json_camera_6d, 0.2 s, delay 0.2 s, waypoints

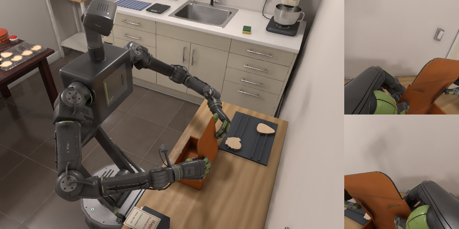R 118 182 1085, 36 -14 92, 93 -1 -37, 5, tips 15 40 122, 20 59 124, 4 60 124, -12 58 122, -27 60 109. L 192 90 1197, -42 87 -25, -79 -21 58, 0, tips 16 -40 123, 22 -55 125, 5 -54 124, -13 -52 121, -28 -53 110. Base. Camera 1012, 3 -75 -66
{"right": {"position": [0.118, 0.182, 1.085], "rotation": [-0.059, -0.991, -0.123, 0.931, -0.011, -0.366], "gripper": 0.005, "thumb": [0.015, 0.040, 0.122], "index": [0.020, 0.059, 0.124], "middle": [0.004, 0.060, 0.124], "ring": [-0.012, 0.058, 0.122], "little": [-0.027, 0.060, 0.109]}, "left": {"position": [0.192, 0.090, 1.197], "rotation": [-0.452, -0.445, -0.773, -0.786, -0.210, 0.581], "gripper": 0.000, "thumb": [0.016, -0.040, 0.123], "index": [0.022, -0.055, 0.125], "middle": [0.005, -0.054, 0.124], "ring": [-0.013, -0.052, 0.121], "little": [-0.028, -0.053, 0.110]}, "base": [0.000, 0.000, 0.000]}

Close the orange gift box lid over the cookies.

{"right": {"position": [0.102, 0.183, 1.098], "rotation": [-0.126, -0.989, -0.081, 0.913, -0.083, -0.399], "gripper": 0.000, "thumb": [0.016, 0.049, 0.119], "index": [0.021, 0.051, 0.122], "middle": [0.004, 0.059, 0.123], "ring": [-0.012, 0.059, 0.122], "little": [-0.027, 0.061, 0.109]}, "left": {"position": [0.176, 0.093, 1.210], "rotation": [-0.536, -0.443, -0.719, -0.750, -0.140, 0.646], "gripper": 0.000, "thumb": [0.016, -0.057, 0.116], "index": [0.021, -0.045, 0.121], "middle": [0.005, -0.049, 0.122], "ring": [-0.012, -0.051, 0.120], "little": [-0.028, -0.053, 0.110]}, "base": [0.000, 0.001, 0.000]}
